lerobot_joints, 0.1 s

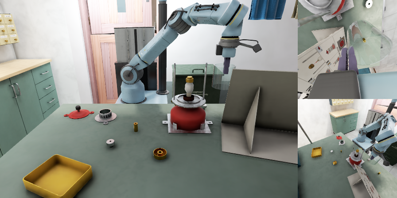R joints -75 42 -59 67 2 106 89, 455 422 217, 1 1 -100, -99 16 0, 3. Torso joints 392. Base. Camera 1184 180 405, -92 -7 -39, -6 100 -3
{"j1.pos": -75.5, "j2.pos": 42.5, "j3.pos": -58.8, "j4.pos": 67.2, "j5.pos": 2.0, "j6.pos": 105.9, "j7.pos": 89.2, "grip.pos": 4, "t1.pos": 391.9, "forward.pos": 0.0, "left.pos": 0.0, "turn_left.pos": 0.0}

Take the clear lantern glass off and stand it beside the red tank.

{"j1.pos": -77.8, "j2.pos": 45.8, "j3.pos": -58.6, "j4.pos": 73.6, "j5.pos": 9.3, "j6.pos": 96.9, "j7.pos": 93.0, "grip.pos": 0, "t1.pos": 391.9, "forward.pos": 0.0, "left.pos": 0.1, "turn_left.pos": 0.0}
